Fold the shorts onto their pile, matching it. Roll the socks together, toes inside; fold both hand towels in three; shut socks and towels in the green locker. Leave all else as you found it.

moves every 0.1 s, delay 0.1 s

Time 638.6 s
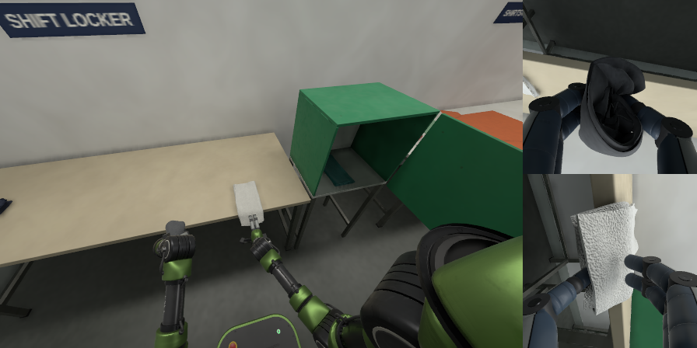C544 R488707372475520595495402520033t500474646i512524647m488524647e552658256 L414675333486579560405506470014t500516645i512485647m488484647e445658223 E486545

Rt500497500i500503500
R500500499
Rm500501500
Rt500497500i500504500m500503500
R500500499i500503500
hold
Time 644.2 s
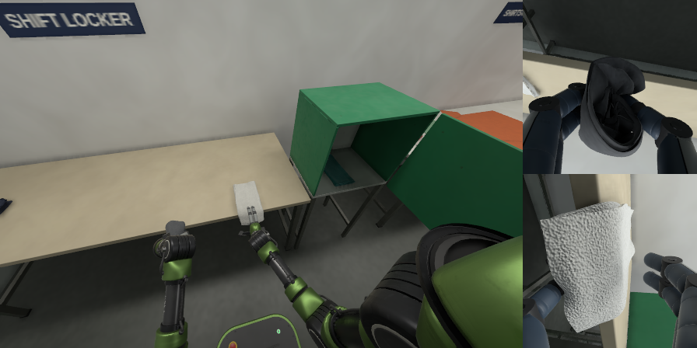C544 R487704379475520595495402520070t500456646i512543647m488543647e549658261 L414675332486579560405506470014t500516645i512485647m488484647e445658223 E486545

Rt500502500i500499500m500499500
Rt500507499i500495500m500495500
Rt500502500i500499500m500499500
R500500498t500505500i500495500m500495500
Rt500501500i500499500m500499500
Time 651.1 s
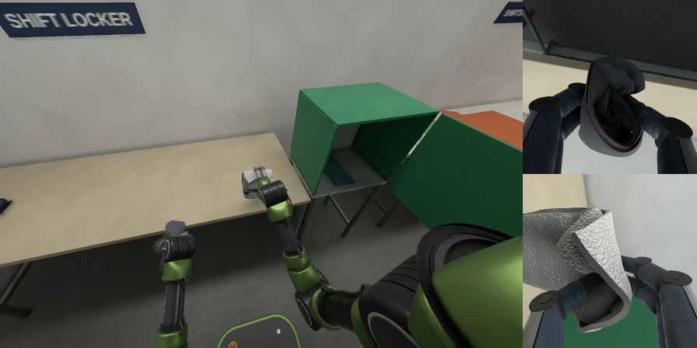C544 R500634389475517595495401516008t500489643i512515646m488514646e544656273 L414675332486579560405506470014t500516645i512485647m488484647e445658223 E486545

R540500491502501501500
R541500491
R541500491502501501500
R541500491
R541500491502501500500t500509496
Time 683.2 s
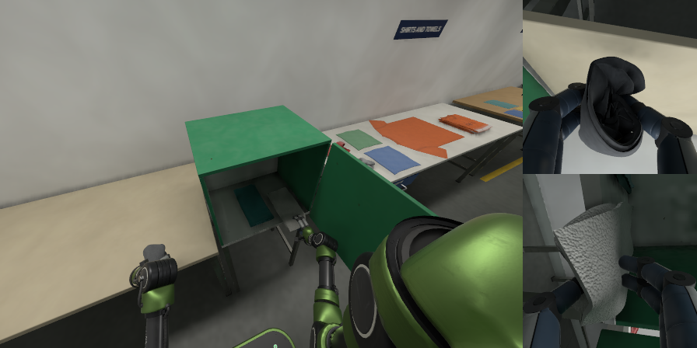C541 R547705387459521589492402519026t500478645i512520646m488521646e547659259 L401676319478579557410506457014t500516645i512485647m488484647e447659215 E478542

R500502500t500492500i500508500m500508500
R500502500t500497500i500504500m500503500
R500502500t500495500i500506500m500506500
R500502499t500497500m500504500
R500502499500501499500t500495500i500506500m500506500
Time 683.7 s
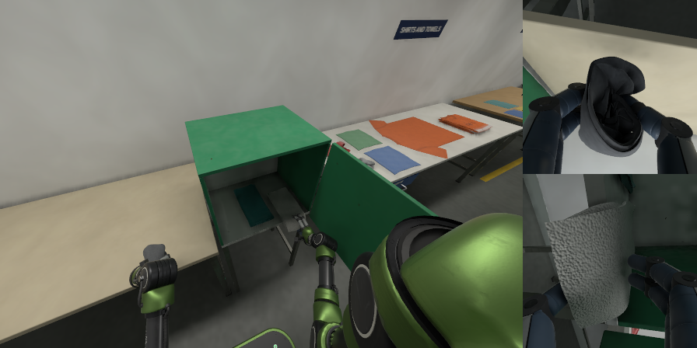C541 R547706387459521589492402519043t500469646i512529647m488529647e547659259 L401676319478579557410506457014t500516645i512485647m488484647e447659215 E478542

R500502499t500497500i500504500m500504500
R500503499t500495500i500506500m500506500
R500503499i500503500m500504500
R500503499t500494500i500506500m500506500
R500503499t500497500i500504500m500503500
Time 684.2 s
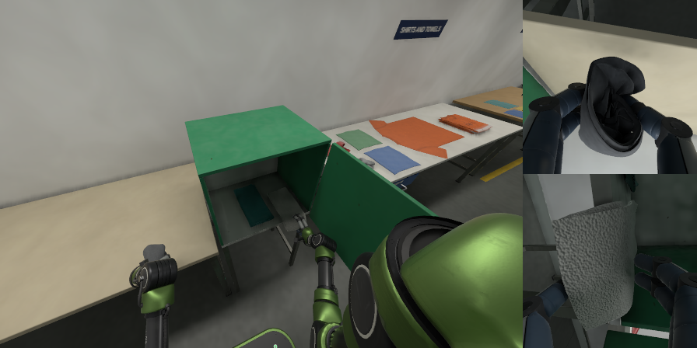C541 R547708387460521589491402519056t500463646i512536647m488536647e547659259 L401676319478579557410506457014t500516645i512485647m488484647e447659215 E478542

R500503499t500495500i500506500m500506500
R500503499i500504500m500504500
R500502499500501500500t500494500i500506500m500506500
R500502499t500496500i500504500m500503500
R500503499t500494500i500506500m500506500
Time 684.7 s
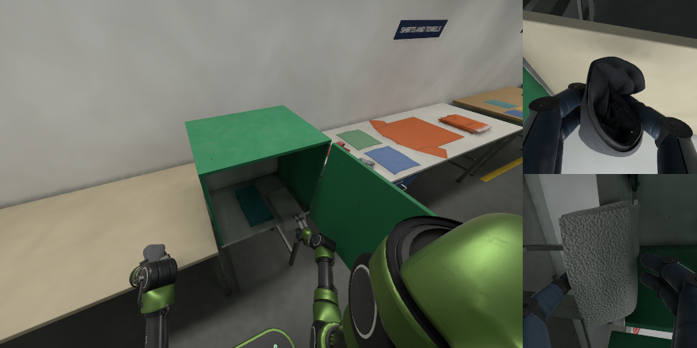C541 R547709387461521590491402519070t500456646i512543647m488543647e547659259 L401676319478579557410506457014t500516645i512485647m488484647e447659215 E478542

R500503499i500504500m500504500
R501503497t500494500i500505500m500506500
R501502494i500504500
R503502488500501501500
R505500482500502500500
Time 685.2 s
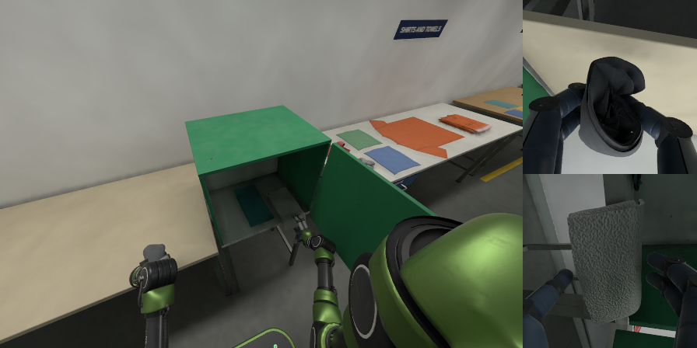C541 R548710386461521590491402519083t500449646i512549647m488549647e546659258 L401676319478579557410506457014t500516645i512485647m488484647e447659215 E478542

R507500476500503500500
R507499473500503500500
R507496474500503500500
R506491476501503499500
R504483482501501495500
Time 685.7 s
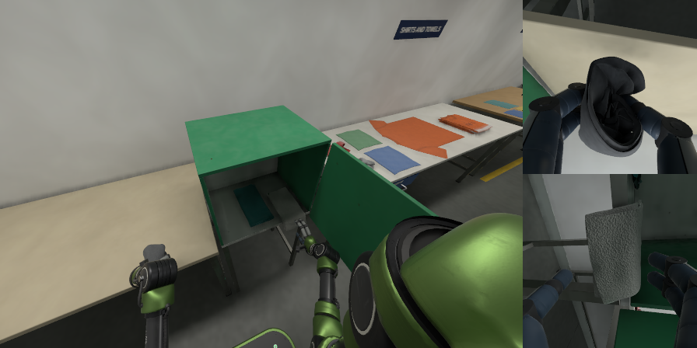C541 R551710376465521591492402520084t500449646i512550647m488550647e543658249 L401676319478579557410506457014t500516645i512485647m488484647e447659215 E478542

R502475488500498490500
R500467495500496486500
R498462499500495484500
R497461502500495483500
R496463505500495483500
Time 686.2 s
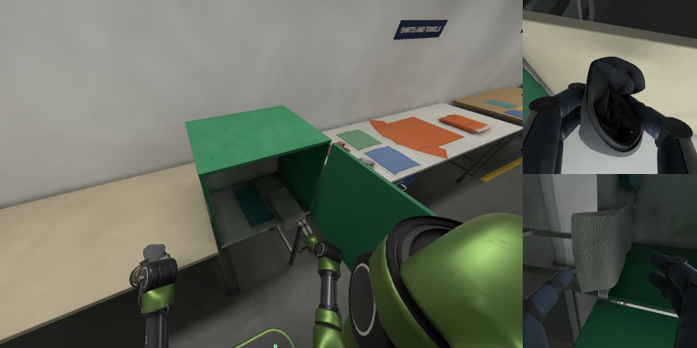C541 R551697373465528590473406519084t500449646i512550647m488550647e542657244 L401676319478579557410506457014t500516645i512485647m488484647e447659215 E478542

R496470509500493482500
R495477514500491482500
R494484518499490481500
R493489520499490481500
R493491521499490481500
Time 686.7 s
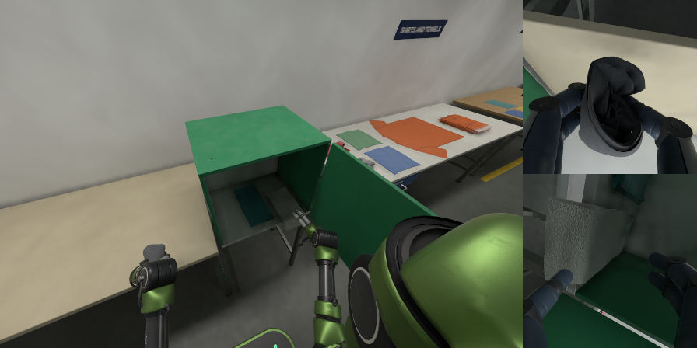C541 R548688379464538585447416515084t500449646i512550647m488550647e545658249 L401676319478579557410506457014t500516645i512485647m488484647e447659215 E478542

R493493521499490481500
R493492522499490481500
R494492521499490480500
R493492521499490480500
R493492521498489480500
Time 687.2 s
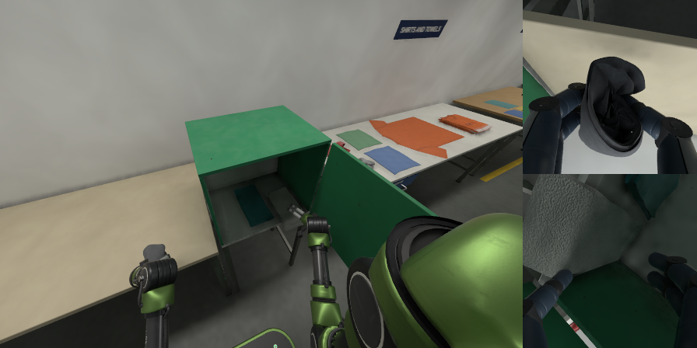C541 R545686388464549579424435506084t500449646i512550647m488550647e547659260 L401676319478579557410506457014t500516645i512485647m488484647e447659215 E478542

R492493522498490481500
R492494523498490481500t500502500i500498500m500499500
R492498524498489482500t500503500i500497500m500497500
R492501526497489483500t500502500
R491504527496488484500t500502500i500498500
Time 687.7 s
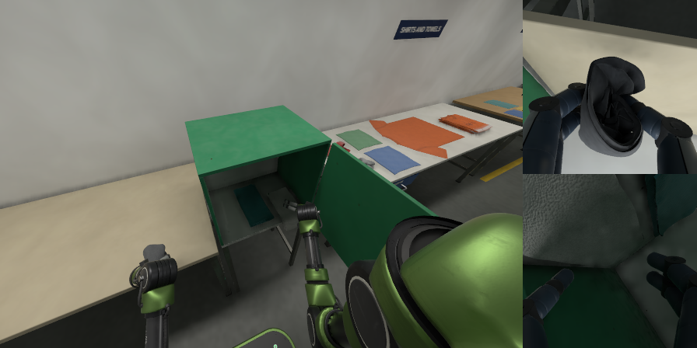C541 R542684398467561572410457495080t500451646i512548647m488548647e547659272 L401676319478579557410506457014t500516645i512485647m488484647e447659215 E478542

R491506528496488484500t500507500i500494500m500494500
R490507528496488484500t500501500i500499500m500499500
R491507528496488484500t500505500i500495500m500495500
R491507526496489484500t500501500i500498500m500498500
R491508524496489485500t500504500i500497500m500497500
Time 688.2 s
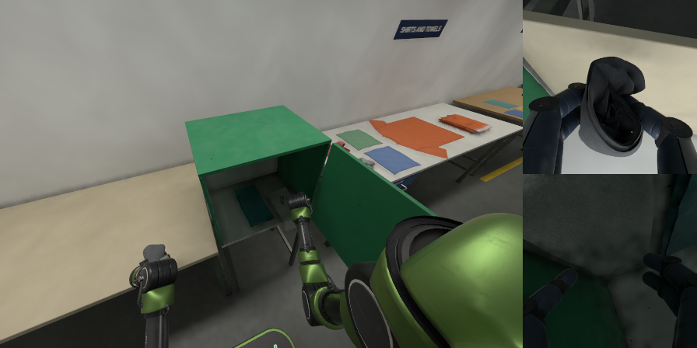C541 R538688410471573562404478480070t500456646i512543647m488543647e545656286 L401676319478579557410506457014t500516645i512485647m488484647e447659215 E478542

R493511520497491488500t500500499i500499500m500499500
R494513516498494492500
R495514512498496495500t500499500
R496515509498497497500t500501500
R496515509499497497500t500501500
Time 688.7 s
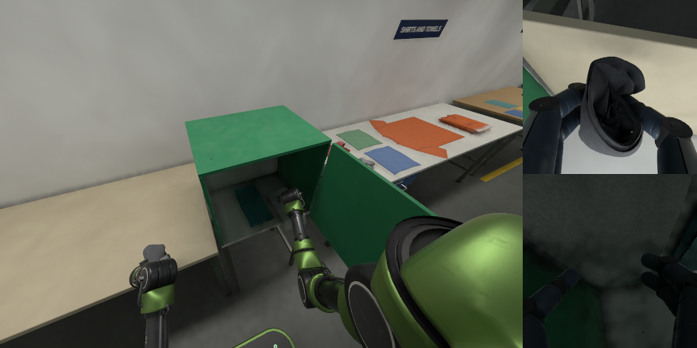C541 R536694417474578557405489472069t500456645i512542647m488542647e544653294 L401676319478579557410506457014t500516645i512485647m488484647e447659214 E478542

R497516507499497497500
R498511505
hold
hold
hold
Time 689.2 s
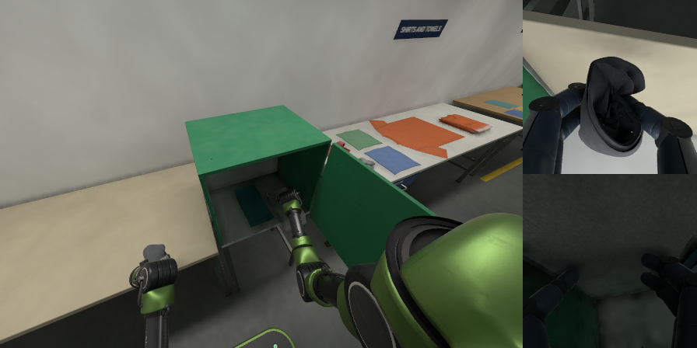C541 R535698419475580555405492469068t500457645i512542647m488542647e543652297 L401676319478579557410506457014t500516645i512485647m488484647e447659215 E478542

hold
R500500499
R500501499
R500502499
hold
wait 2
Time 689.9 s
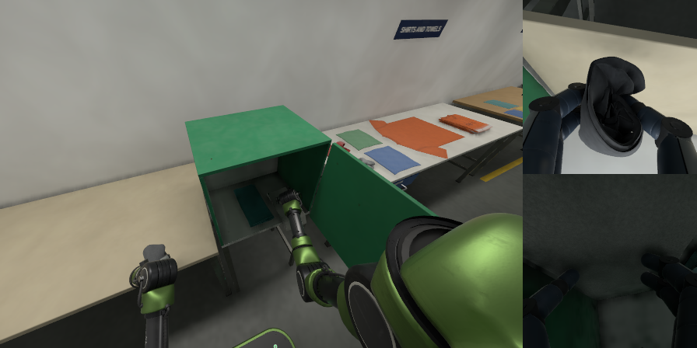C541 R535699419475580555405491469068t500457645i512542647m488542647e543653297 L401676319478579557410506457014t500516645i512485647m488484647e447659214 E478542

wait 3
R499499502t500500501
R496500506
R494500511
R493500514
R492499515
R492499515
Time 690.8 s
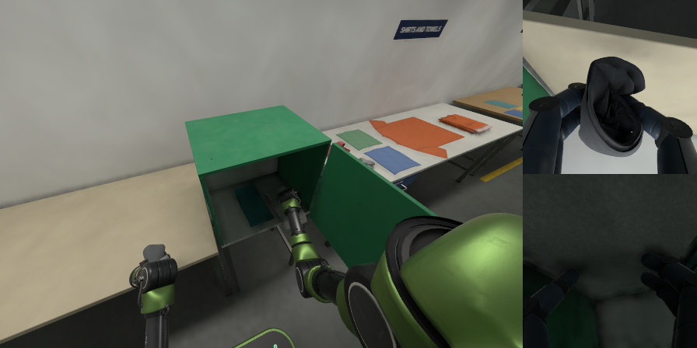C541 R533699423475580555405491469068t500457646i512542647m488542647e542651302 L401676319478579557410506457014t500516645i512485647m488484647e447659215 E478542

R492499514
R493500514t500499500
R493499514t500499499
R493499514
R492499515t500500499
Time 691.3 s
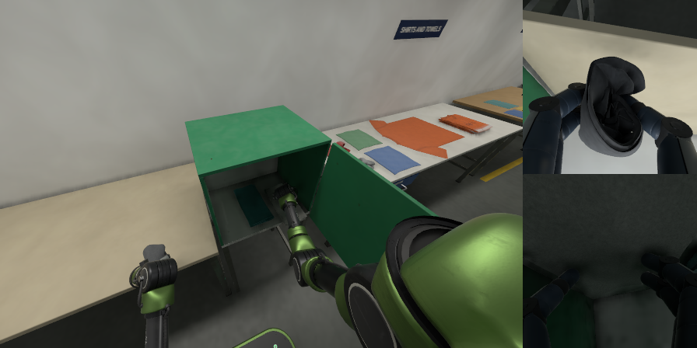C541 R530699429475580555405492469068t500457646i512542647m488542647e540647308 L401676319478579557410506457014t500516645i512485647m488484647e447659215 E478542

R492500514
R492499515
R493500514i500500499
R493499515
R493500514t500500501
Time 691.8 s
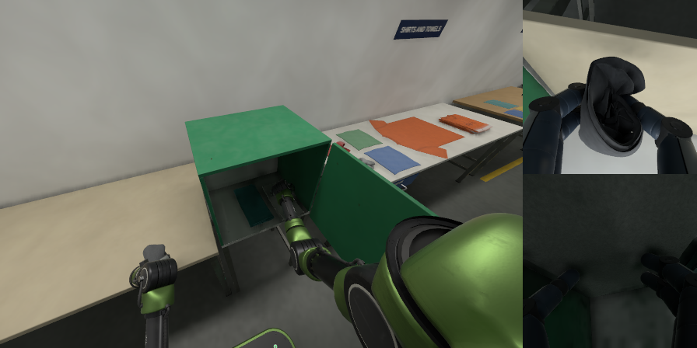C541 R527699435475580555405491469068t500457645i512542646m488542647e539643315 L401676319478579557410506457014t500516645i512485647m488484647e447659214 E478542

R492499514
R492499514
R493499514i500501501
R493499514
R494500511
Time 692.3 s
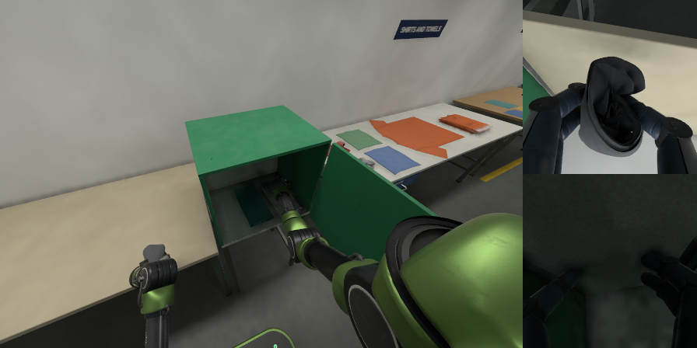C541 R524699441475580555405492469068t500457646i512542646m488542647e536637322 L401676319478579557410506457014t500516645i512485647m488484647e447659214 E478542

R496500507
hold
hold
R500499499
hold
R500498499 L502500499
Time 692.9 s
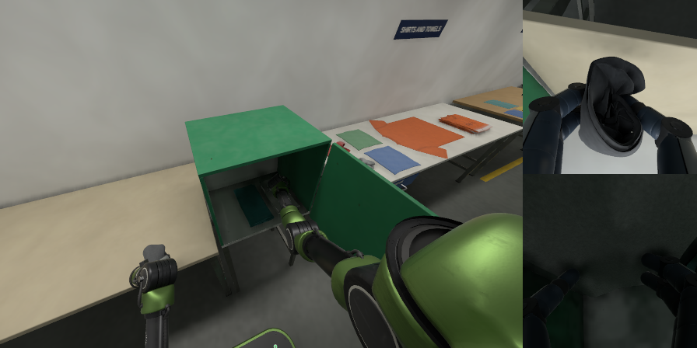C541 R522699444475580555405492469068t500457646i512542647m488542647e536634325 L401676319478579557410506457014t500516645i512485647m488484647e447659214 E478542

R500495498i500500501 L514503498502501501500
R501490496 L528506497504501502500
R501486495t500499499 L538508495505502503500
R502484494 L542509495505502503500
R501483494t500500499i500500499 L543509495505502503500
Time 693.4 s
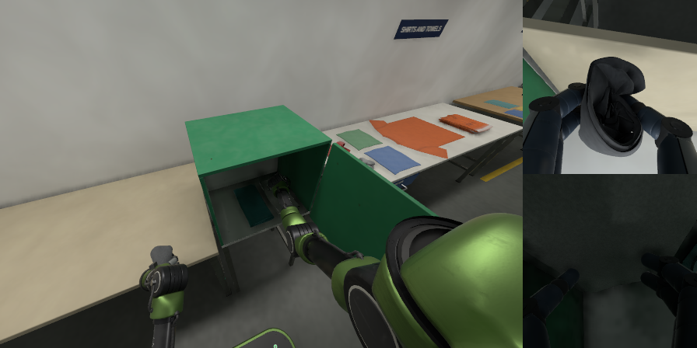C541 R523696443475580555405492469069t500456645i512542647m488542647e536636322 L412678318476576561409505459014t500516645i512485647m488484647e446658208 E478542

R501484494t500501500 L543510496505502503500
R502485493 L542510496505502503500i500503499m500503499
R503486491t500500501 L541509498505503503500
R504487487501500500500 L540506500505504502500
R506490482502499500500 L539505503503505502500
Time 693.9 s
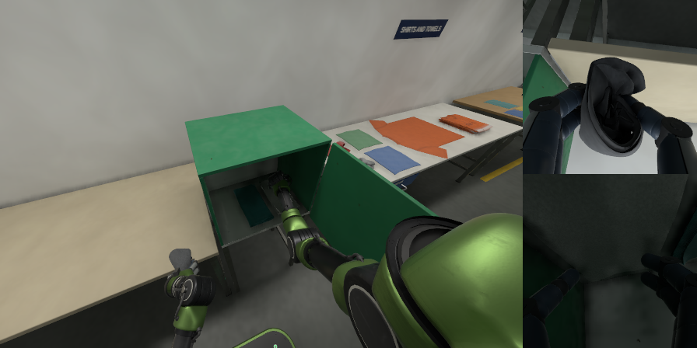C541 R523690440475579555405492469068t500457646i512542646m488542647e537640319 L429682317475570567408503462014t500516645i512485646m488484646e442658203 E478542

R507493478502499500500 L538504505502506501500
R509494475503499500500 L537503507501506501500
R509494474503499501500 L537504508501506501500
R509494473503499501500 L537503509501506501500
R509494473503499501500 L536503509501506501500
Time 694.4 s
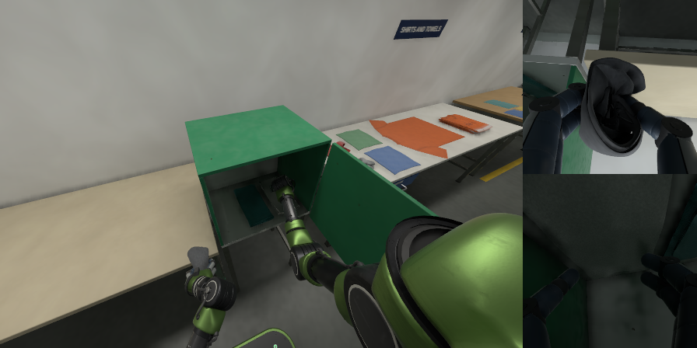C541 R527687430474577558406492468068t500457646i512542646m488542647e540647307 L445683321479568570405502469014t500516645i512485646m488484646e440658208 E478542

R509495473503499500500 L536503508501507501500
R509495473503499501500 L536503508501507501500
R508495473503499501500 L536503508501507501500
R509494473503499501500 L535502509501506501500
R509495472503500500500 L532502511501506501500
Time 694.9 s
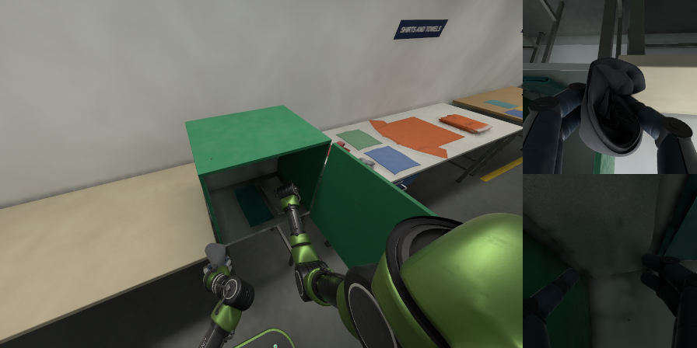C541 R531685420472575561406493466068t500457646i512542646m488542647e543653295 L460685325484566573402500478014t500516645i512485646m488484646e442659215 E478542

R511495471503501501500 L528502514
R511496469504501501500 L523502516500503500500
R512496467504501502500 L520501519499501500500
R512496466504501502500 L516501520
R513496465504502502500 L515500522498500499500
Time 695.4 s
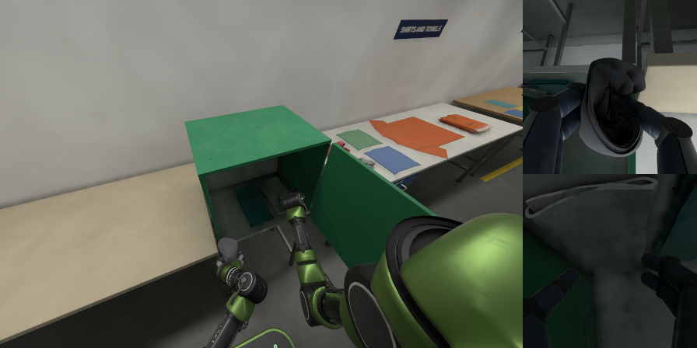C541 R535684407472571565406493467068t500457646i512542646m488542647e545657281 L470686332486566573402500482014t500516645i512485646m488484646e447659223 E478542

R513497465504502501500 L514500522
R513497465504502501500 L514500522498500499500
R512497466504502501500 L513501522
R512497467504502502500 L512501522498501500500
R512497468504502502500 L509501524498500500500
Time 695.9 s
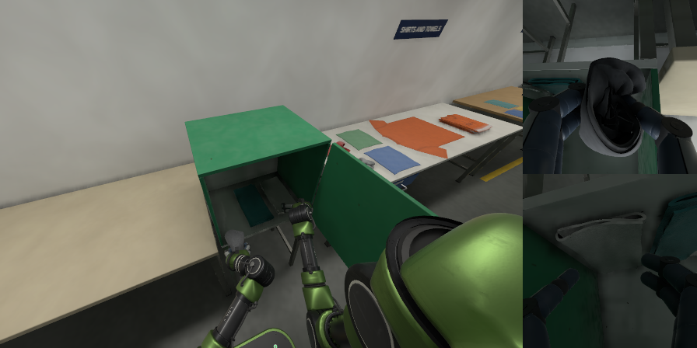C541 R541683393472567569405492469068t500457646i512542646m488542647e547659265 L476686342486568572402500482014t500516645i512485646m488484646e454658233 E478542

R511497470504502502500 L505500527497500499500
R510497472504502501500 L499500530497498499500
R509497475504502501500 L494500532496498499500
R509497477504502501500 L491501533496497499500
R509498478504502501500 L489501534495497499500
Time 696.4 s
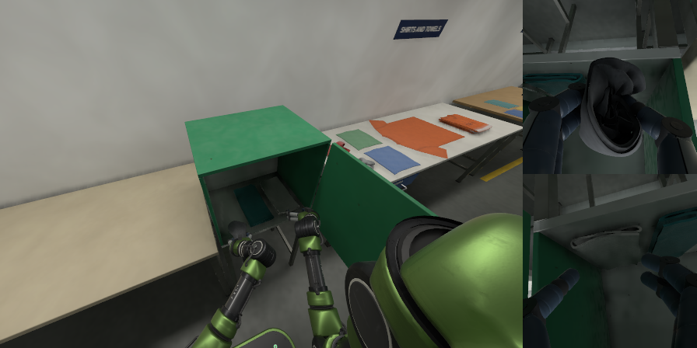C541 R545682382473562574404492472068t500457646i512542646m488542647e548658251 L475687355486572568402500479014t500516645i512485646m488484646e459655245 E478542

R509498478504502501500 L489501535496497499500
R508498480504502501500 L488501535496497499500t500496499m500503499
R507498482503502501500 L487502535496497499500i500504499m500504499
R505498486502502501500 L487504535495498499500t500495498m500505498
R503498490 L486507535494499498500t500494498i500505498
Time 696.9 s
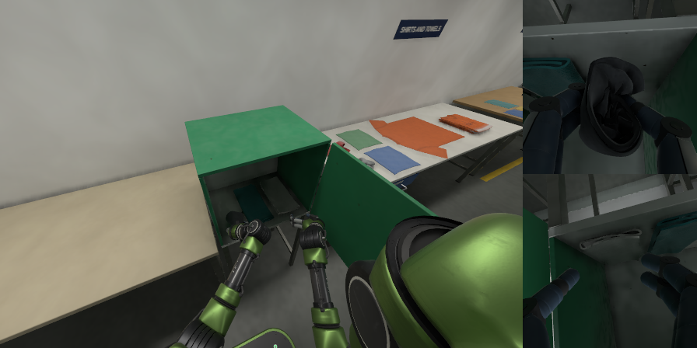C541 R549681375474558577404492474068t500457646i512542646m488542647e548657241 L470689370484577562403500475013t500515645i512485646m488485646e462649260 E478542

L485509535494500498500t500493498i500506498m500506498
L485511534493500498500
L484511534493500498500
L486511532494500498500t500493497i500506498
L489507523496500499500
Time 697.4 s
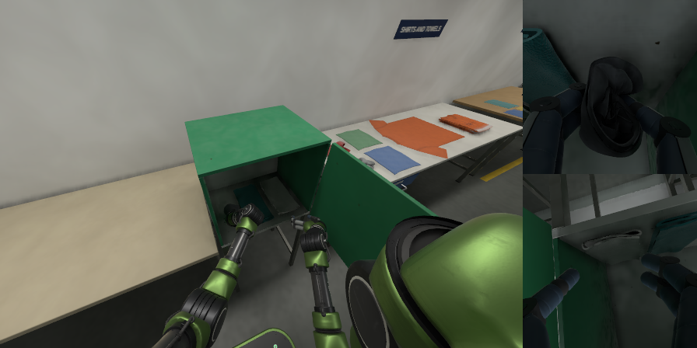C541 R549681374474558578404491475068t500457646i512542646m488542647e548656240 L464694384486583554403500475011t500514645i512486646m488486646e463639276 E478542

hold
R500499498 Lm500506498
Lt500496499i500504499m500504499
Lt500498500i500502500m500502500
hold
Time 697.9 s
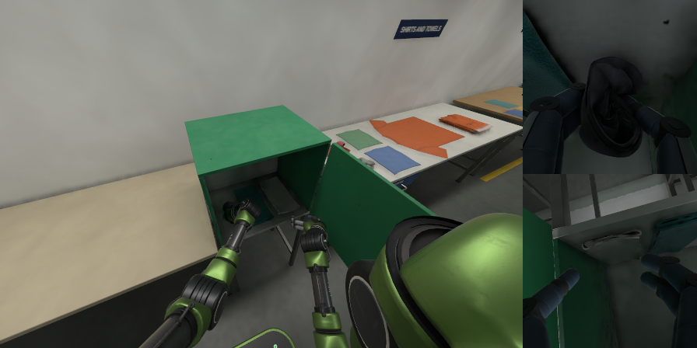C541 R549681374474558578404491475068t500457646i512542646m488542647e548656240 L463695387486584553403500475013t500515645i512485647m488485647e463635280 E478542

Li500503499
L500500499m500504499
L500503499
L500507499499500500500
L500510499
L500512499499500499500
L500512499499500499500
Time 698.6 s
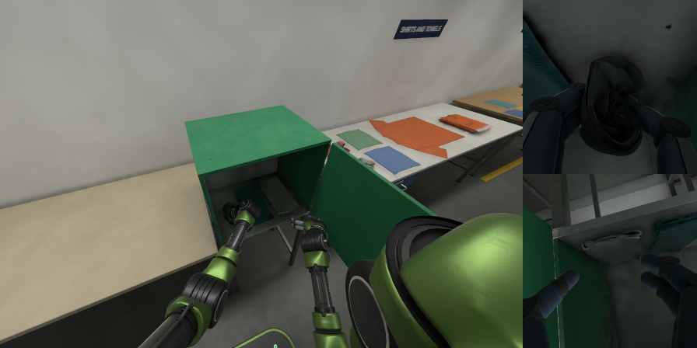C541 R549681374474558578404491475068t500457646i512542646m488542647e548656240 L463697388486584552403499475013t500515645i512485647m488485647e464634281 E478542

L500511499m500503499
L500507499t500498499i500502499m500502499
L500504499t500502500i500499500m500498500
Lt500504500i500496500m500496500
Lt500504500
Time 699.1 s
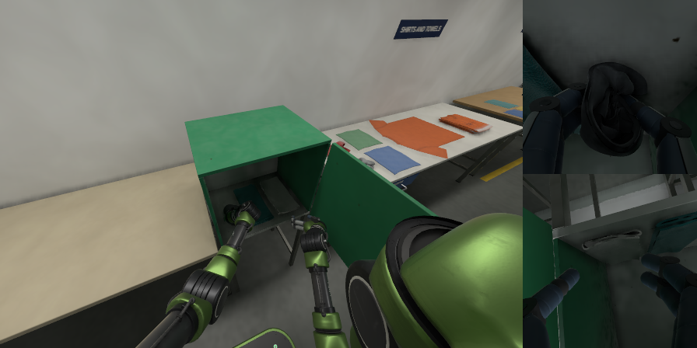C541 R549681374474558578404491475068t500457646i512542646m488542647e548656240 L463701388487585552403500475015t500517646i512485646m488484647e464633283 E478542

Li500495501m500498500
Lt500504500i500493501m500497500
L499500498i500492502
Lt500503500i500492502
Lt500501500i500493502
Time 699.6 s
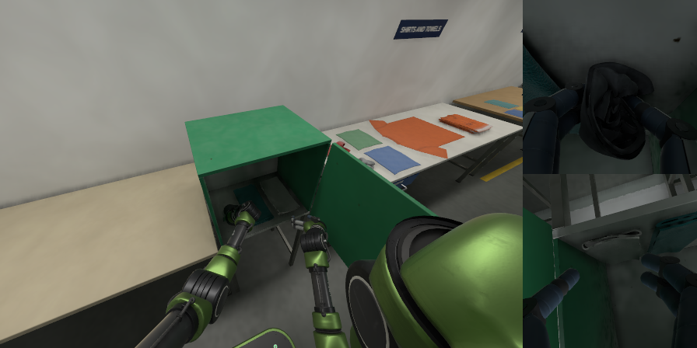C541 R549681374474558577404491475068t500457646i512542646m488542647e548656240 L463701388487585552403500475026t500523646i512481646m488479647e464633283 E478542

L499501498t500502500i500491501m500497500
Lt500501500i500491501
L499501498t500503500i500489501m500496500
L499501498i500489501m500497500
L498501498
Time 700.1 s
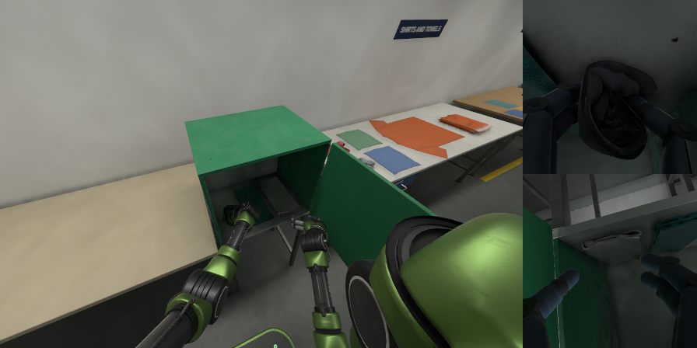C541 R549681374474558578404491475068t500457646i512542646m488542647e548656240 L463701388487585552403500475035t500526646i512473646m488475647e464633283 E478542

hold
Lt500503500i500492501m500497500
hold
L499501498i500494501
hold
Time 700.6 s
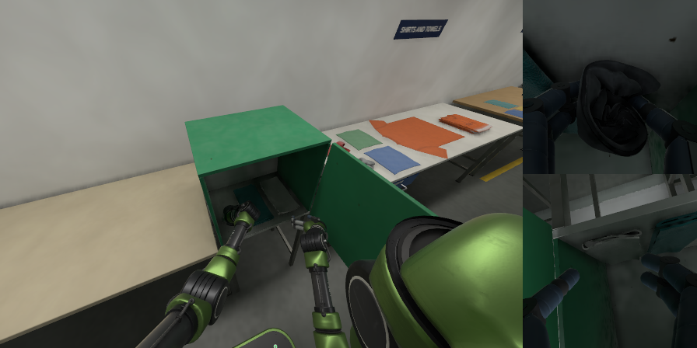C541 R549681374474558578404491475068t500457646i512542646m488542647e548656240 L463701388487585552403500475043t500530646i512468646m488472647e463634282 E478542

Lt500503500i500493501m500497500
hold
L499501498i500494501
hold
Lt500503500i500493501m500497500
hold
L499501498
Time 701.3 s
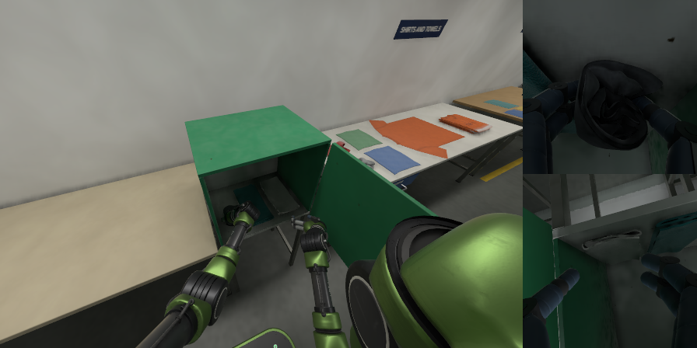C541 R549681374474558578404491475068t500457646i512542646m488542647e548656240 L463701388487585552403500475051t500534646i512465647m488467647e463634282 E478542

hold
Lt500503500i500493500m500497500
hold
L499501498
hold
L499501498t500503500i500494501m500496500
L499501498
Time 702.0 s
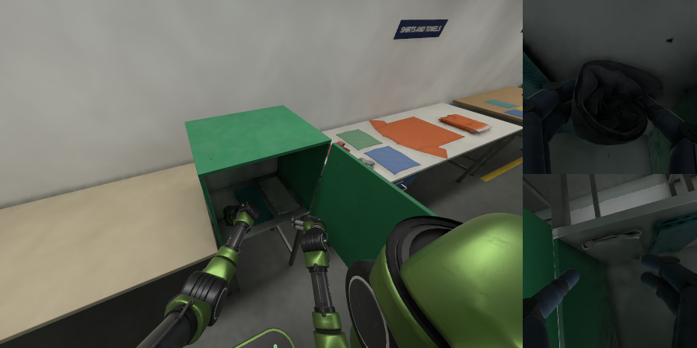C541 R549681374474558578404491475068t500457646i512542646m488542647e548656240 L462701387487585552403500475059t500538646i512461646m488464647e463634282 E478542

hold
L499501498
Li500496500
hold
Li500497500
hold
Li500498500
hold
Li500499501
Lt500503500i500497501m500498500
hold
L500500498t500504500i500494500m500496500
Li500493500
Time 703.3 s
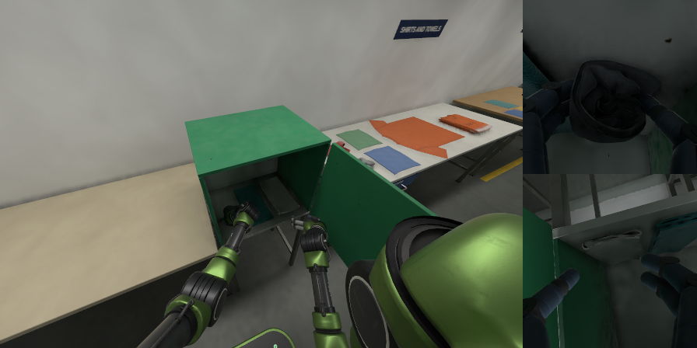C541 R549681374474558578404491475068t500457646i512542646m488542647e548656240 L462701387487585552403501475066t500542646i512459647m488459647e463634282 E478542

L500499498t500504500i500490500m500495500
hold
L500498499t500505500i500491500m500495500
hold
L500497499500501500500t500505500i500495499m500495500
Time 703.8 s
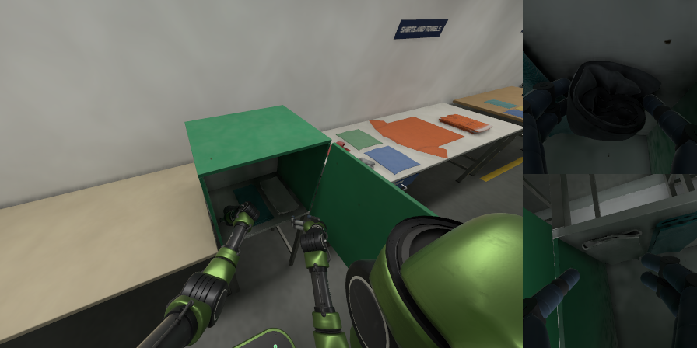C541 R549681374474558577404491475068t500457646i512542646m488542647e548656240 L462700387487585551403500475080t500548646i512448647m488453647e463634281 E478542

L500497499i500501500
L500497498t500505500i500501500m500495500
L500497498
L500496497
L501494496500500501500
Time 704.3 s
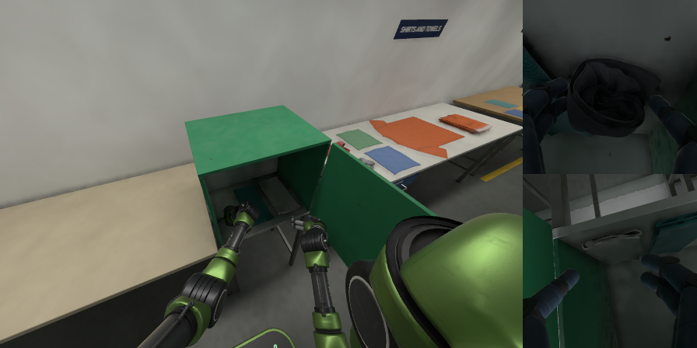C541 R549681374474558578404491475068t500457646i512542646m488542647e548656240 L463700387487585551403500476090t500554646i512446647m488447647e463635281 E478542

L501493494
L501491493
L501491493501500500500
L501490493
L501490493
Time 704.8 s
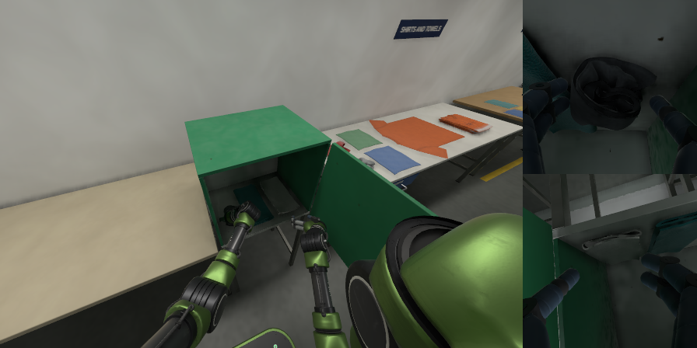C541 R549681374474558577404491475068t500457646i512542646m488542647e548656240 L463697385487585552403499476090t500554646i512446647m488447647e463637278 E478542

L501489493501500500500
L502488492
L502488491502500501500
L503487490504500501500
L503486490504500501500
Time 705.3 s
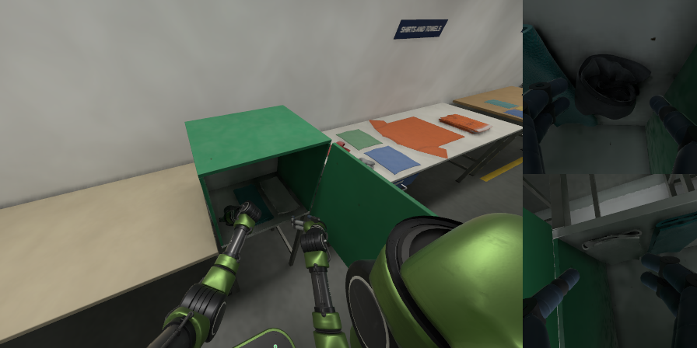C541 R549681374474558577404491475068t500457646i512542646m488542647e548656240 L464692382486584553403499476090t500554646i512446647m488447647e463641274 E478542

L504485489504500501500
L505485487504500501500
L507487484505500501500
L508490480505500501500
L510492476506501501500
